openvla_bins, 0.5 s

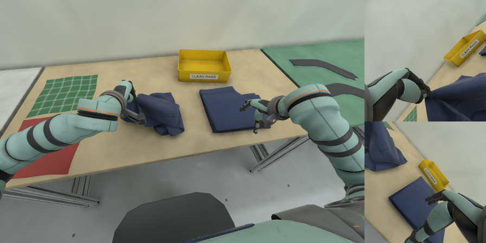R 239 -8 497, -2 58 81, -20 -80 57, 81, tips 13 -10 103, 18 89 104, 3 90 105. L -169 -82 479, -3 15 99, 2 99 -14, 0, tips 12 -44 101, 17 -34 102, 5 -47 106. Base. Head -12 49. Camera 534, 2 -58 -81

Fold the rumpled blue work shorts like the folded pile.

128 128 128 128 128 128 255 128 128 128 128 128 128 128 128 128 120 98 101 152 140 139 0 128 128 128 128 128 128 128 128 128 128 128 128 128 128
